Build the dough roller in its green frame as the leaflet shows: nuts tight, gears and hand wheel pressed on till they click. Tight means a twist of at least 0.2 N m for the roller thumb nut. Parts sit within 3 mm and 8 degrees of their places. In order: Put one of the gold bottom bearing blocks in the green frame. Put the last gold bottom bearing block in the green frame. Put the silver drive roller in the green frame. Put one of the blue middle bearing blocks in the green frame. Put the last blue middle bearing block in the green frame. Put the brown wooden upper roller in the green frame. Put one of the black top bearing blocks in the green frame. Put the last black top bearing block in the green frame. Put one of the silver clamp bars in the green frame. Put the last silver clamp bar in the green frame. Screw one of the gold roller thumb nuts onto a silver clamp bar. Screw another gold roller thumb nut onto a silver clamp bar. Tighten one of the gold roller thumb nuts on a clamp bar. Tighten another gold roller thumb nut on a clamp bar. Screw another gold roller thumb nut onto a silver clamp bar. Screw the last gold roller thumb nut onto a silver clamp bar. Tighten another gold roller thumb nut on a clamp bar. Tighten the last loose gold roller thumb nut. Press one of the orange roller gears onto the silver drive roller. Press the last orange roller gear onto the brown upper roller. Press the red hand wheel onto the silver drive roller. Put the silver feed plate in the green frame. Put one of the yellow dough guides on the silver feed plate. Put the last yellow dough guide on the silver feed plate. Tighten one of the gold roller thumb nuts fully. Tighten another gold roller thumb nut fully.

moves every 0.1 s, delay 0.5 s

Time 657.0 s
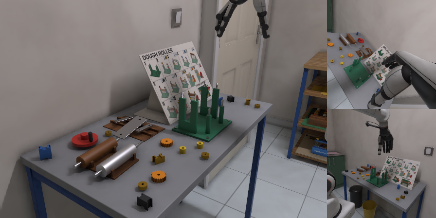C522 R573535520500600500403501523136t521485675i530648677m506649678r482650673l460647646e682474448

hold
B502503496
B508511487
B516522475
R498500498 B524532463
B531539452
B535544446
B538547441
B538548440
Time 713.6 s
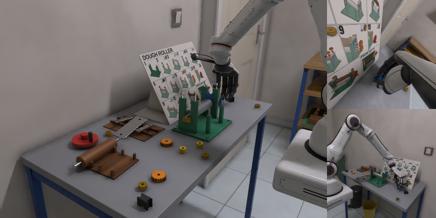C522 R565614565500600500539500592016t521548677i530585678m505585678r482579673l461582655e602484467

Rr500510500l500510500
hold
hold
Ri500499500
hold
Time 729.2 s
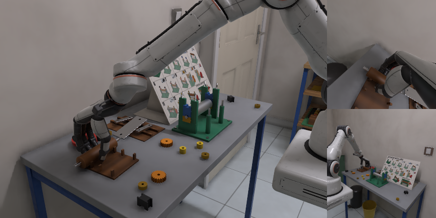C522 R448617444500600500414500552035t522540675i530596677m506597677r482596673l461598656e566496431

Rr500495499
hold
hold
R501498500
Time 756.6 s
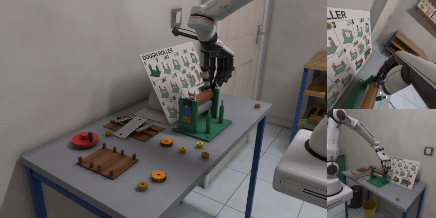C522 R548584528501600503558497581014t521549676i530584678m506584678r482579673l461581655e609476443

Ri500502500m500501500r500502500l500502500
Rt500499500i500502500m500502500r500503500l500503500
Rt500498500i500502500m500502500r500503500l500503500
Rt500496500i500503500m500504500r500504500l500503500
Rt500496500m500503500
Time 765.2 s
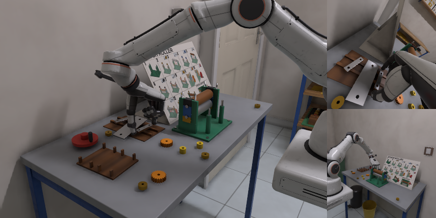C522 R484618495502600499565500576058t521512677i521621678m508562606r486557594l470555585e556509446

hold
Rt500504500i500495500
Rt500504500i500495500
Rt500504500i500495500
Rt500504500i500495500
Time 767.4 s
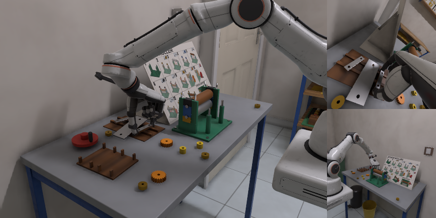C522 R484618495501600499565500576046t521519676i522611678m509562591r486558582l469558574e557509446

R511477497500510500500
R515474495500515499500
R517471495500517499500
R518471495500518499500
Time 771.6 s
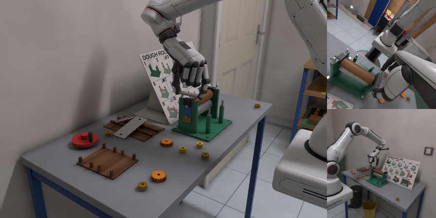C522 R524583493500600498581499442047t522519676i522611678m509564589r486561580l469559573e580491459

R501507500t500510499i501490499
R501504500t500503500i500497500
R501501500t500499500i500501500
Rt500499500i500501500
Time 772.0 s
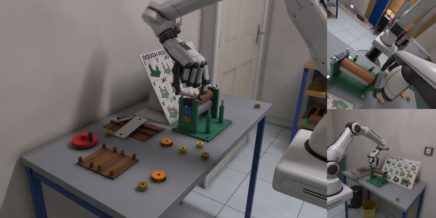C522 R525585493500600498581499442047t522519676i522611678m509564589r486561580l469559573e580491459

Rt500498500i500502500
Rt500498500i500502500
Rt500495500i500506500m500499503r500499502l500499502
Ri500506500m500499508r500498506l500500504
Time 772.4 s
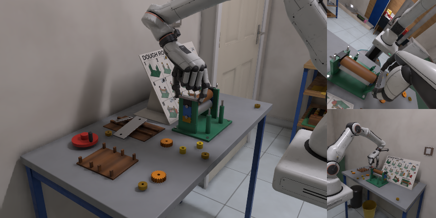C522 R525587493500600498581499442049t522518677i521612678m509564589r486561580l469559573e579492459

Rt499497500m500499508r500498505l500498504
Rm500500509r500498509l502496505
R501494500t499500500m500499508l501497505
R501486500m500499507r500499506l501500503
R498477501501498500500t500499500i500501500r500500503l501500502
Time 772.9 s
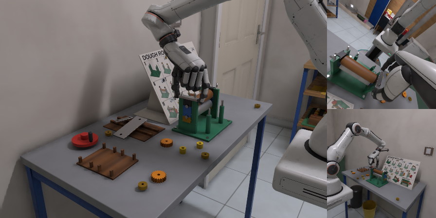C522 R525587493500600498581499442055t522514677i521617678m509563591r486560581l469559574e579492459

R494473502502494500500r500500502l501500503
R488478504503490500500
R483487506505486500500l500500502
R481493508506484499500
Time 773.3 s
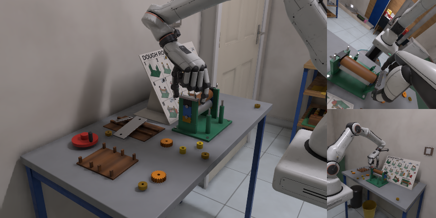C522 R525585494500600498581499442057t521512677i521620678m509562603r486557591l469555580e580491459

R480494508507483499500l500500501
R480494508507483500500
R480494507506484501500
R479497507506484501500
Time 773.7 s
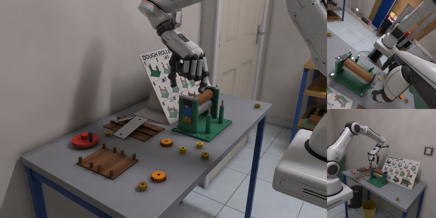C522 R521576495499600501587501451058t521512677i521621678m509562605r486557593l470555583e578492457

R478502508507483501500
R476507507507483501500
R475511506506483501500
R472516506506483501500
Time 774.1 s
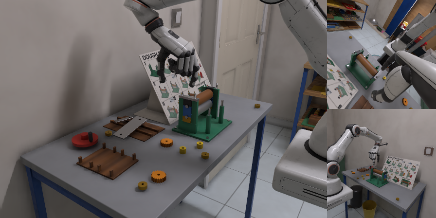C522 R512573500499600509597504475058t521512677i521621678m509562605r486557593l470555584e572495455

R471521506507484501500
R469526506507484502500
R467530505506483502500
R467532504506483502500
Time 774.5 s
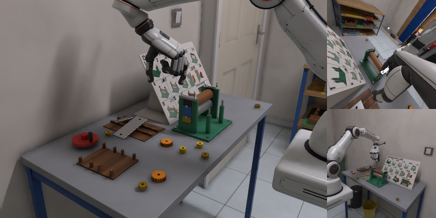C522 R501575503495598517600505500058t521512677i521621678m509562605r486557593l470555584e567499452

R467533504506483502500
R468532504506483502500
R469531504506484502500
R475525503505487502500
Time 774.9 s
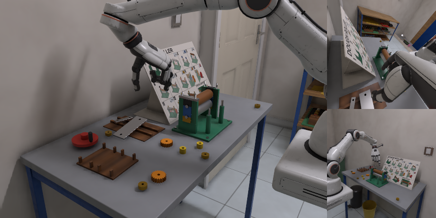C522 R487585506490597524597504525058t521512677i521621678m509562605r486557593l470555584e560506450

R482518502503490502500
R490509502502494502500
R496504501
R499500501501499501500
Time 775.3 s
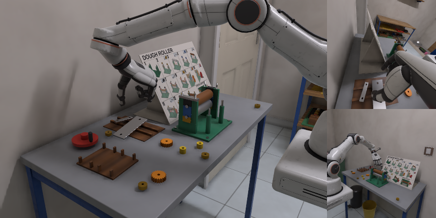C522 R472600509484595528588501548058t521512677i521621678m509562605r486557593l470555584e553514447

hold
hold
R498505504499499500500
R495512508498498499500
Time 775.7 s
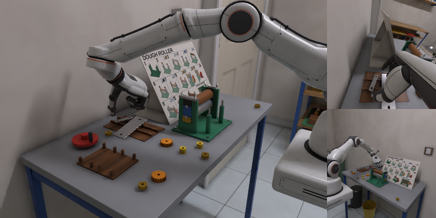C522 R465607510480593530581499558058t521512677i521621678m509562605r486557593l470555584e551518447

R495518509498499499500
R496519507498499499500
R498517503
R500514501
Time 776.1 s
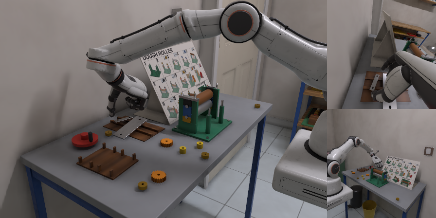C522 R464607510479593530581499559058t521512677i521621678m509562605r486557593l470555584e550519447

R501508500
R502503500
hold
hold
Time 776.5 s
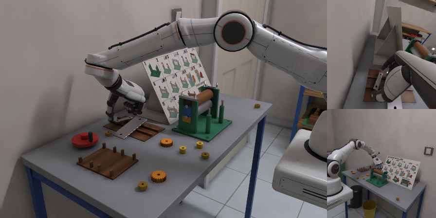C522 R462615513481594527580499560058t521512677i521621678m509562605r486557593l470555584e547526449

hold
Rt500505500i500495500
hold
Rt500505500
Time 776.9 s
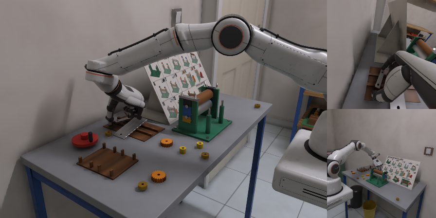C522 R462618513480594527580500561059t522511677i521621678m509562605r486557593l470555584e547526449

Rt499505500i500495500
Ri500495500
Rt499505500i500495500
Ri500495500
Rt500501500i500498500
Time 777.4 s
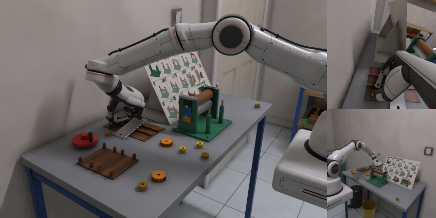C522 R462618513480594527580500561052t522515677i521616678m509562605r486557593l470555584e547526449

Rt500506500i501494500m500500498r500500498l501501499
Rt500511499i501489499m500499495r500500496l501501496
Rt500513499i501488499r500500496
Rt500515498i501487498m500500495r500500496l501501496
Rt500514499i501486498m500500495r500500496l501501497
Rr500501496l501501497
Rm500500496r500501496l500500497
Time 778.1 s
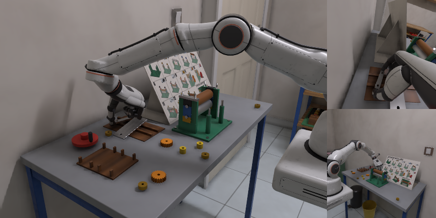C522 R462618513480594527580500561048t522518677i522612678m509562604r486557592l470556584e547526449

Rm500500496r499501496l500500497
Rm500500496r499501496l500501497
Rm500501496r499501497l500501497
hold
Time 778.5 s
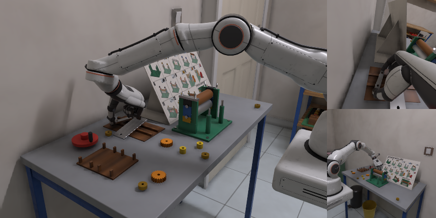C522 R462618513480594527580500561046t522519677i522611678m509561597r486557587l470557578e547526449

R501497501m500502498r500502498l500501498
R501492500
R504487500501501500500
R509483500500503500500
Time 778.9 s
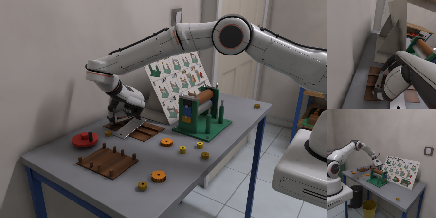C522 R462618513480594527580500561046t522519677i522611678m509561592r486558582l470558575e547526449

R517480499500507500500
R527475499500512499500
R535470499500516499500
R539467499500518499500
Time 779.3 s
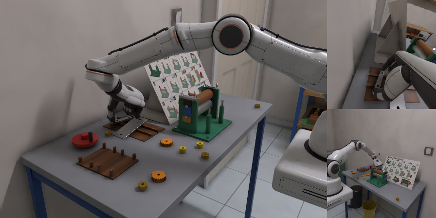C522 R462617513480594527580500560047t521519677i522611678m509563589r486560580l469559572e548525449

R540469499499518498500
R541470501499519498500t502515499r499501499
R542473503500519498500
R542476505500519498500
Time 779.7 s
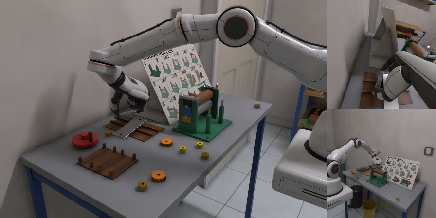C522 R471608513484594530587499549047t521519677i521611678m509563589r486560580l469559572e552517449

R543479507500519498500
R544482509501519498500
R545485510501519498500
R546487512501519499500
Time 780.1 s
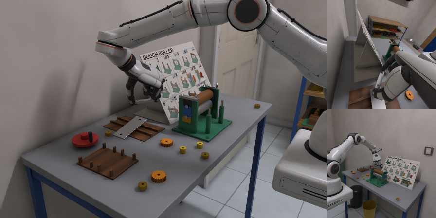C522 R488594513493594532597499525047t522519677i521611678m509563589r486561579l469559572e559508451

R545489514501518499500
R546489515501519499500
R546489514501519499500
R547489514501519499500
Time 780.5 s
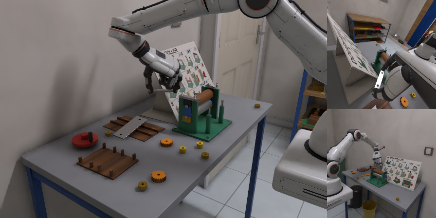C522 R507586515503594534600498498047t522519677i521611678m509563589r485561579l469559572e566500454

R545489514501518499500
R544489514501518499500
R535494511501515499500
R520504506501508499500
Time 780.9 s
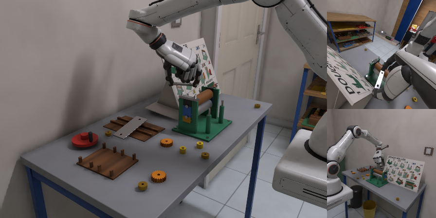C522 R526581521511593534596499471047t522519677i521611678m509563589r485561579l469559572e575494459

R509508502500504499500
R504505500
R503501500
R502500500
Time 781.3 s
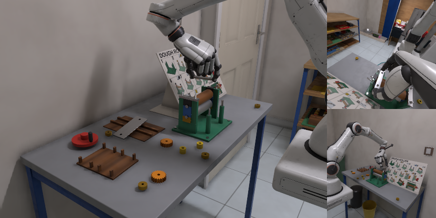C522 R545577526520593531585500447047t522519677i521611678m509563589r485561579l469559572e583491462

hold
hold
hold
hold
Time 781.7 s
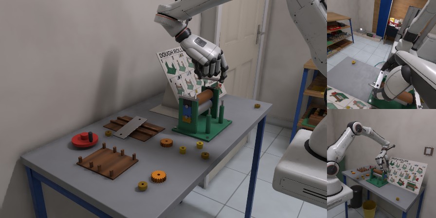C522 R549579527522593530582499443047t522519677i521611678m509563589r485561579l469559572e584491463

hold
R501499499
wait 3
R501500499498500503500
R502501499496500506500
R502502500
R501504500
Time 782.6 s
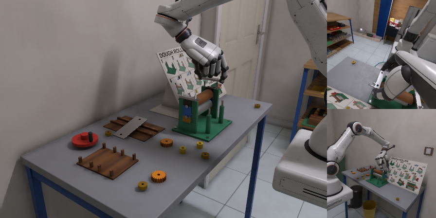C522 R549579527522593530582499443047t522519677i521611678m509563589r485561579l469559572e583491463

R501507499
R501508499
hold
R501501500
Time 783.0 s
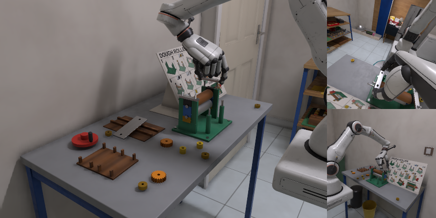C522 R549580527518595527582501443047t522519677i521611678m509563589r485561579l469559572e585490463

hold
hold
R501502499
R501505499
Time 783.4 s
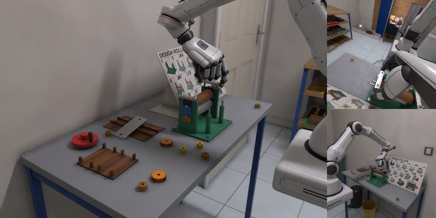C522 R549583527518595527582501443047t522519677i522611678m509563589r485561579l469559572e585491464

R501507500
R501507500t500511499i500491499
R501504500t500504500i500497500
R501501499t500499500i500501500
hold
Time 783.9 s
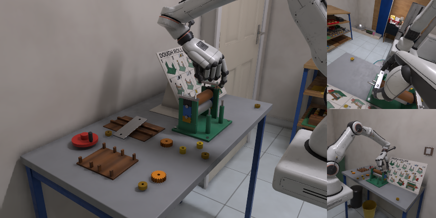C522 R549584527518595527582501443047t522519677i522611678m509563589r485561579l469559572e584491464

Rt500498500i500501500
Rt500498500i500502500
Rt500495500i500506500m500499502r500499502l500499502
Ri500507500m500499508
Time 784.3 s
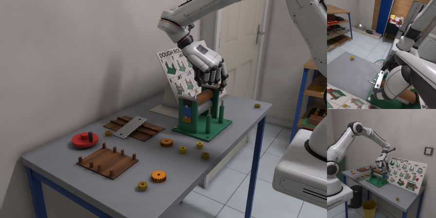C522 R549587527518595527582501443049t522518677i521612678m509563589r485561579l469559572e584491465

Rm500499508r500497508l501497507
Rt499500500m500500509r500498506l501499504
R501493500m500500508l501498507
R501484500m500500506r500500503l501499506
R501477500m500500504r500500503
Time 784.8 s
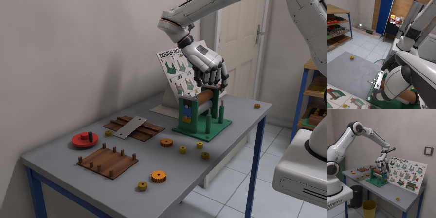C522 R549587527518595527582501443056t522513677i521618678m509562592r485560581l468558574e584491464

R501476500r500500503
R501484500r500500503l501500501
R501493500r500500503
Rr500500503
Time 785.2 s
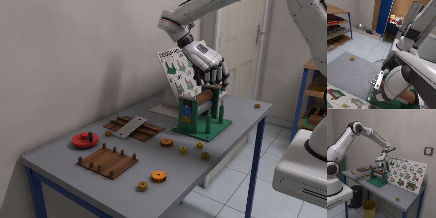C522 R549584527517595527582501443057t521513677i521620678m509562604r486558588l469556582e585491464

hold
hold
R501499499t500499500i501502501m500500502
Rt500492501i503510502m499502519
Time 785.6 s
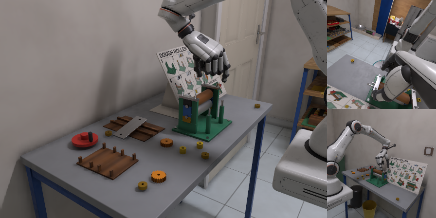C522 R549577527517595527582501443057t521513677i521620678m509562605r486558592l470555584e586489463

Rt500482500i507517501m498517548
Rt500477499i508518500m499560565
Rt500481498i509517498m501574548
Ri506511498m502562521
Rm501533502
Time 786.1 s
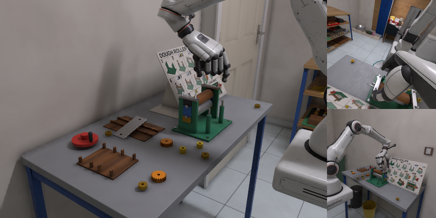C522 R549577527518595527582501443062t521510677i522624679m509562611r486558594l470555584e586489463

hold
hold
hold
hold
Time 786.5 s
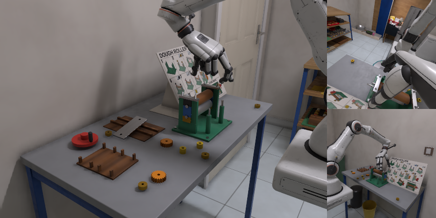C522 R549577527518595527582501443134t521486676i533647678m508635679r486558594l470555584e586489463

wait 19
R498500498498495497500
R494500497495490494500
R492500496494487492500
R492501495494485491500
R492501495495485491500
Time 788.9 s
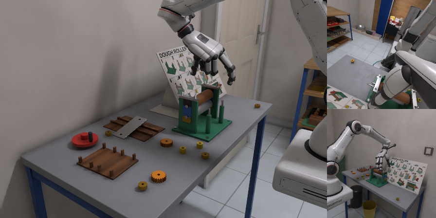C522 R549577527518595527582501443136t521485675i534649677m509649678r486558594l470555584e586489463

R491501495495485491500
R491501495494485490500
R491501495494485490500
R491501495494485491500
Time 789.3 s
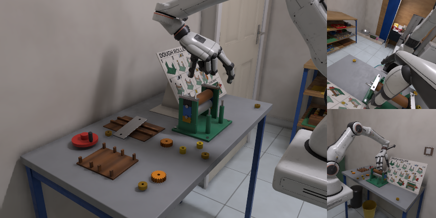C522 R547577526522595523589490456136t521485675i534649677m509649678r486558594l470555584e581493463

R492501495494485491500
R492501495494485490500
R492501495494485490500t500506501i500493501m500497500
R492500496494485490500t500512501i500488501m500491500
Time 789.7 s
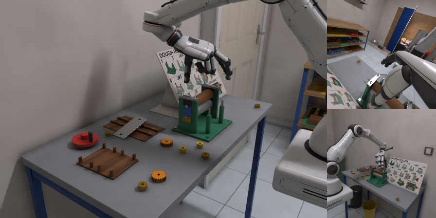C522 R543578524530593520594474479136t521485675i534649677m509649678r486558594l470555584e575496461

R493500497494486491500t500515501i500486501m500487500
R494500498493486491500t500512500i500488500m500488500
R494500498493486490500t500512500i500488500m500488500
R493500499493486490500t500512500i500489500m500488500
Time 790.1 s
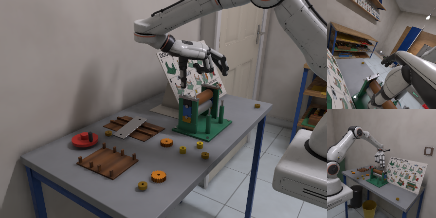C522 R539578521539590518591460504136t521485675i534648677m509649678r486558594l470555584e571498459

R493500499493487490500t500513500i500488500m500488500
R494499499492487490500t500511500i500488500m500488500
R494499499492487490500t500510500i500488500m500488500
R494500499493487490500t500509500i500488500m500488500
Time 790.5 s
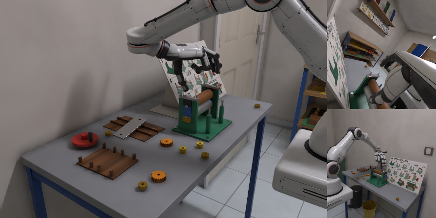C522 R536578520548586518581449528109t521502677i534630678m509634678r486558594l470555584e568500456

R495500499493487490500t500509500i500488500m500488500
R494499499493486490500t500509500i500488500m500488500
R494499498492486490500t500509500i500489500m500488500
R494500498492487490500t500510500i500494500m500490500
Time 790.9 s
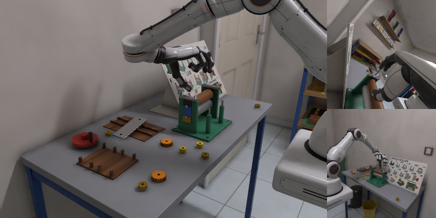C522 R533578520557580518564442550078t521517677i534615678m509618678r486558594l470555584e566501453

R494500498493487490500t500509500i500497500m500495500
R494500498493487490500t500504500m500497500
R494500498493487489500t500500499i500499500m500499500
R494500497493488488500t500504499i500497499m500497499r500500499l500500499
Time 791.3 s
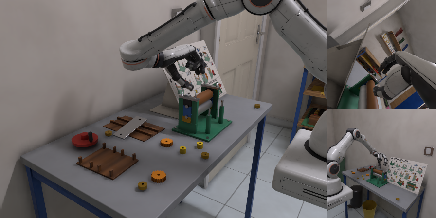C522 R531577520566572522543441568051t521529677i534599678m509602678r486558594l470555584e565501450

R493500496493489488500t500501500i500499500m501500500r500499500l500500501
R493501496492489488500i500501500
R492501495492489488500m500501501r500500501
R492501495493489487500i500501500
